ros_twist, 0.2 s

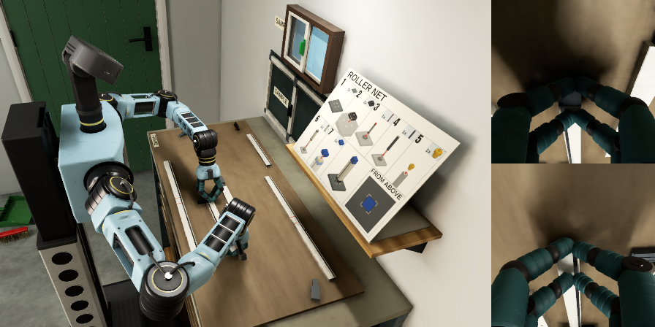R 386 -239 36, 1 29 -96, -100 2 0, 0, tips 21 -7 130, 19 6 128, -19 6 130, -19 -7 130. L 390 12 33, -1 -29 -96, 100 -2 0, 0, tips 19 8 130, 19 -5 129, -19 -4 129, -19 8 129. Base. Camera 119 -957 937, 31 74 -60, 94 -35 6

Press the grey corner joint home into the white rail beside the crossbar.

right_twist: {linear: {x: 0.001, y: -0.006, z: -0.002}, angular: {x: 0.00, y: 0.00, z: 0.00}}
right_gripper: {position: 0.000}
right_thumb: {thumb_x: 0.000, thumb_y: 0.000, thumb_z: 0.000}
right_index: {index_x: 0.000, index_y: 0.000, index_z: 0.000}
right_middle: {middle_x: 0.000, middle_y: 0.000, middle_z: 0.000}
right_ring: {ring_x: 0.000, ring_y: 0.000, ring_z: 0.000}
left_twist: {linear: {x: -0.001, y: 0.009, z: 0.001}, angular: {x: 0.00, y: 0.00, z: 0.00}}
left_gripper: {position: 0.000}
left_thumb: {thumb_x: 0.000, thumb_y: 0.000, thumb_z: 0.000}
left_index: {index_x: 0.000, index_y: 0.000, index_z: 0.000}
left_middle: {middle_x: 0.000, middle_y: 0.000, middle_z: 0.000}
left_ring: {ring_x: 0.000, ring_y: 0.000, ring_z: 0.000}
cmd_vel: {linear: {x: 0.000, y: 0.000}, angular: {z: 0.00}}
